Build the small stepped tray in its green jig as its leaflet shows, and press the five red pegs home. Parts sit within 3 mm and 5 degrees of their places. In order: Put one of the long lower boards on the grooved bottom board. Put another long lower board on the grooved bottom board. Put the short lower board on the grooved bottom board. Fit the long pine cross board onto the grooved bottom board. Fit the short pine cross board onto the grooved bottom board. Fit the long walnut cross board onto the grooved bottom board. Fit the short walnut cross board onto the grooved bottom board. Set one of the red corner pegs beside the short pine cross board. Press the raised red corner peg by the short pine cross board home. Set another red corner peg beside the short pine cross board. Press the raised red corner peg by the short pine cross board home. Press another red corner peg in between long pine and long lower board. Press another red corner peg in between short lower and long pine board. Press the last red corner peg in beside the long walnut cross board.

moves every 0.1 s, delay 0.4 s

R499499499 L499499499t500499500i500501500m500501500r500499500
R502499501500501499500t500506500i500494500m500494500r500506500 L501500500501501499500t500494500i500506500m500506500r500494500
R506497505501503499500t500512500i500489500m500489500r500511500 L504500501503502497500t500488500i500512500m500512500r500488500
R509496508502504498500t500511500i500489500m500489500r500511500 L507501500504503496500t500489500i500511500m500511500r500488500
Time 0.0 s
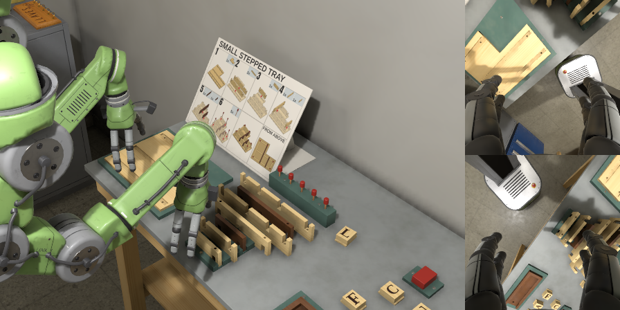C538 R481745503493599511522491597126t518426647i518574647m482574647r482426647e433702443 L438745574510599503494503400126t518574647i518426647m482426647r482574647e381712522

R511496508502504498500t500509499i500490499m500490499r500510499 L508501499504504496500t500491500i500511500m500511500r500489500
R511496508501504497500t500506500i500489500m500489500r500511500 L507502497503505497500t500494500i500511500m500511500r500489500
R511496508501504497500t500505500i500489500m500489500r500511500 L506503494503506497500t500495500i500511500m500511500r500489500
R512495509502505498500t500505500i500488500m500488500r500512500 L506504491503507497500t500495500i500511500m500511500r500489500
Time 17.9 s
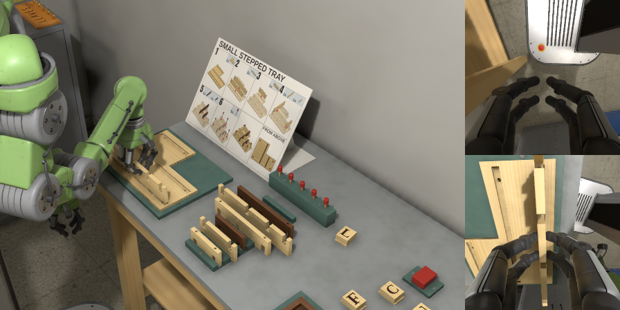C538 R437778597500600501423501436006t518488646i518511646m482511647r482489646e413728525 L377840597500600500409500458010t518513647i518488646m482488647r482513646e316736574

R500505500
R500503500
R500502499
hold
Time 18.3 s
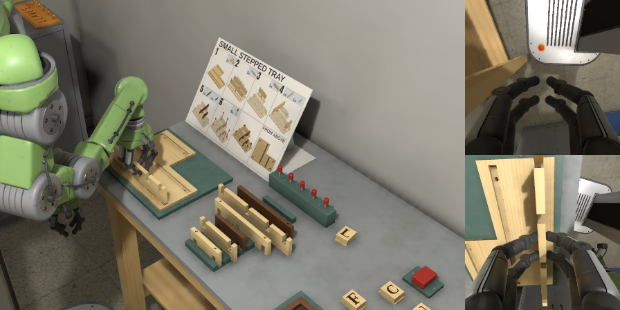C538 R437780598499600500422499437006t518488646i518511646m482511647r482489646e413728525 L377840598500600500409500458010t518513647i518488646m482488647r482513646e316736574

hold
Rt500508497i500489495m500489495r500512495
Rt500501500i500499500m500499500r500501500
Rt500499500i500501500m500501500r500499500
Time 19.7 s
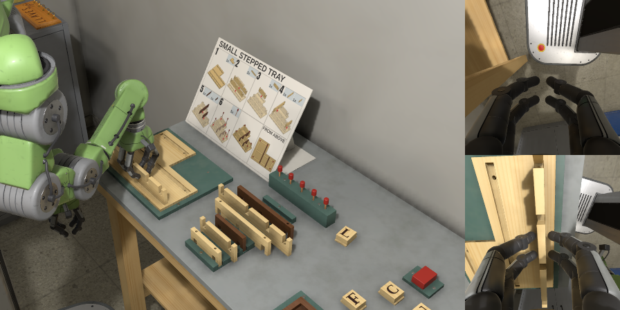C538 R437781598499600500422499437020t518482646i518517646m482518647r482482647e413729525 L377840597500600500409500458010t518513647i518488646m482488647r482513646e316736574

R517473490
R530478483
R541488478
R547496474
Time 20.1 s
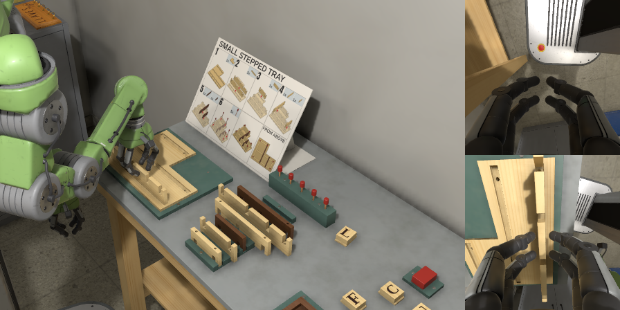C538 R438776597499600501423500437021t518482646i518518646m482518647r482481647e413726525 L377840598500600500409500458010t518513647i518488646m482488647r482513646e316736574

R549499473
R548499473
R548500473
R548500473
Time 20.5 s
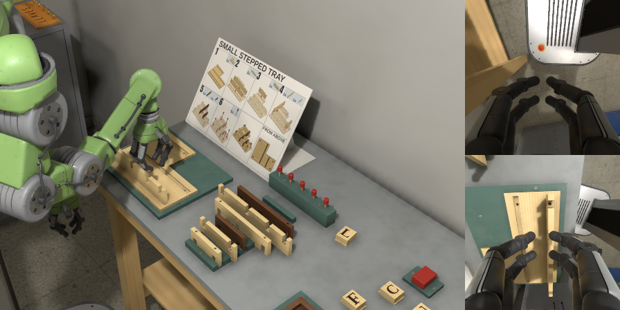C538 R453770589499600501422499437021t518482646i518518646m482518647r482481647e417723523 L377840597500600500409500458010t518513647i518488646m482488647r482513646e316736574

R548500474
R548500474499499499500
R549500474
R548500474
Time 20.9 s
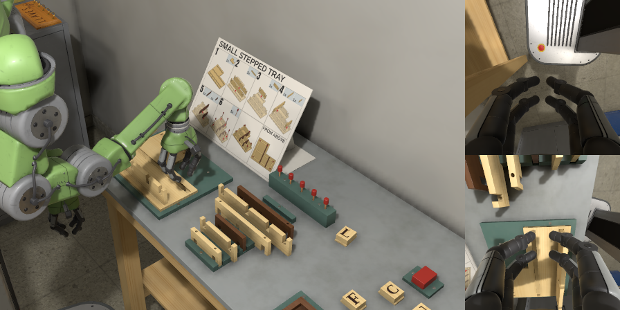C538 R473770578498600501422499437021t518482646i518518646m482518647r482481647e423721522 L377840597500600500409500458010t518513647i518488646m482488647r482513646e316736574

R548500473
R548500473500500498500e527491499
R548500474
R543504476
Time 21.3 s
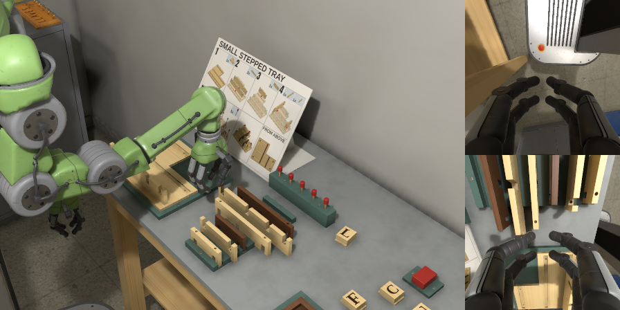C538 R493770567498600500423499436021t518482646i518518646m482518647r482481647e433719523 L377840597500600500409500458010t518513647i518488646m482488647r482513646e316736574

R537511479
R526517485
R513520493
R503516498
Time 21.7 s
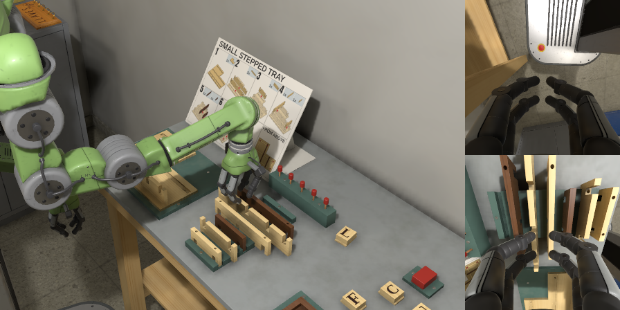C538 R513771557499600500423499436021t518482646i518518646m482518647r482481647e445715522 L377840597500600500409500458010t518513647i518488646m482488647r482513646e316736574

R499508500
hold
hold
hold
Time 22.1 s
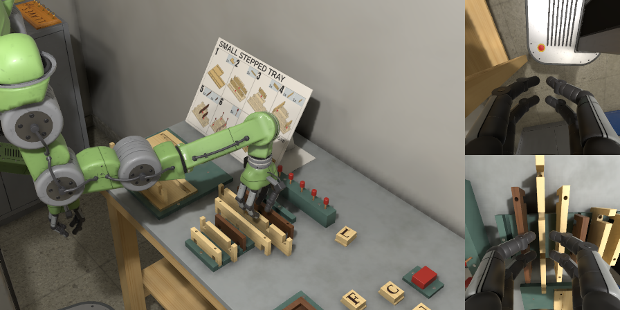C538 R520778553499600500423499436021t518482646i518518646m482518647r482481647e450717522 L377840597500600500409500458010t518513647i518488646m482488647r482513646e316736574

R500499500
R500500500
R500504500
R499509500
R499511500
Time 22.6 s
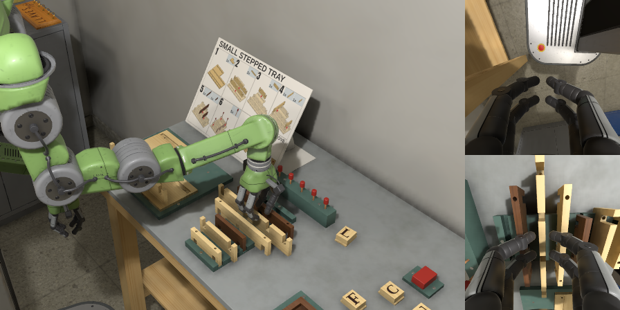C538 R520779553500600500423500436021t518482646i518518646m482518647r482481647e450718522 L377840597500600500409500458010t518513647i518488646m482488647r482513646e316736574

R499509500
R499505500
hold
hold
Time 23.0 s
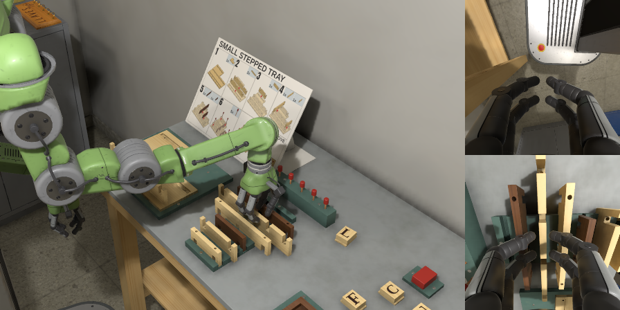C538 R520782553500600500423500436021t518482646i518518646m482518647r482481647e450718522 L377840597500600500409500458010t518513647i518488646m482488647r482513646e316736574

hold
hold
hold
hold
hold
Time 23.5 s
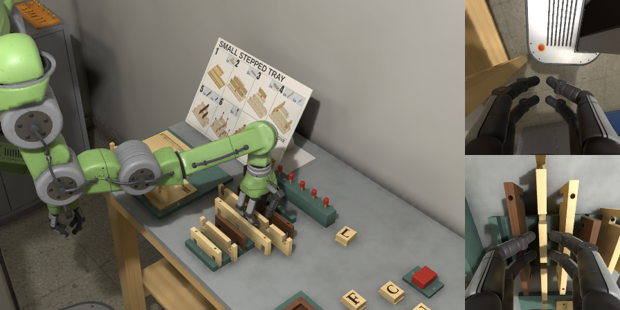C538 R520784553500600500423500436021t518482646i518518646m482518647r482481647e450719522 L377840597500600500409500458010t518513647i518488646m482488647r482513646e316736574

Rt500504500i500495500m500494500r500506500
hold
Rt500504500i500495500m500494500r500506500
Rt500504500i500495500m500494499r500506499
Rt500504500i500495500m500497499r500506499
Rt500502500i500498500m500499499r500501499
Rt500505498i500491496m500490496r500509496
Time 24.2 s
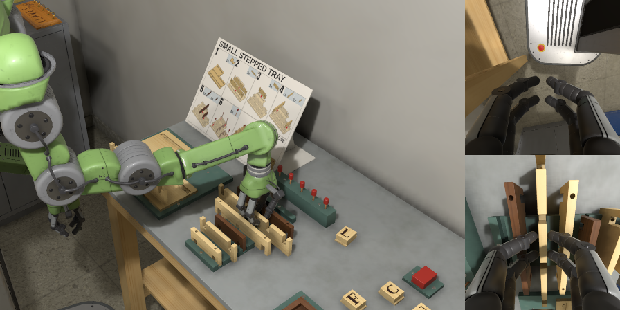C538 R520784553500600500423500436013t518486646i518514647m482513647r482487647e450719522 L377840597500600500409500458010t518513647i518488646m482488647r482513646e316736574

Rt500510495i500483492m500480492r500518492
R499499500t500515492i500477488m500475487r500524488
Rm500476488
R499493500m500477488
R499483499
R499470499
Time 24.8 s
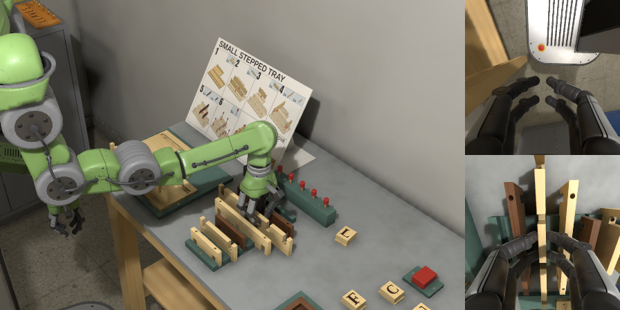C538 R520784553500600500423500436007t518488646i518511646m482511647r482488646e450719522 L377840597500600500409500458010t518513647i518488646m482488647r482513646e316736574

R499460499
R493457505
R483461514
R471471524
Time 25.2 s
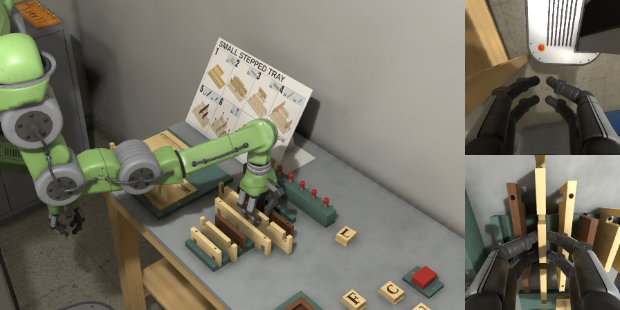C538 R520779553500600500423500436006t518489646i518511646m482511646r482489646e449717522 L377840597500600500409500458010t518513647i518488646m482488647r482513646e316736574

R462484531
R457494535
R456499536
R456499536
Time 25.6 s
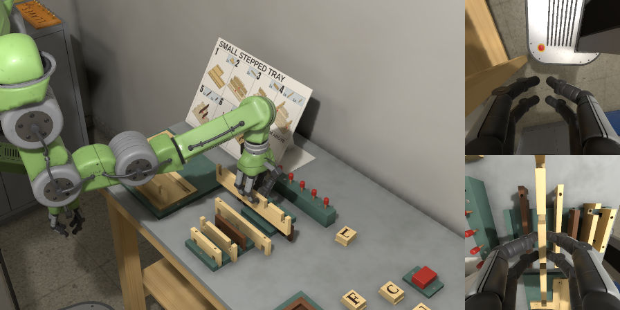C538 R516763556500600500423501436006t518489646i518511646m482511646r482489646e446712523 L377840597500600500409500458010t518513647i518488646m482488647r482513646e316736574

R456499536
R457500535e482501509
R457500535e484501509
R457499535e485502510
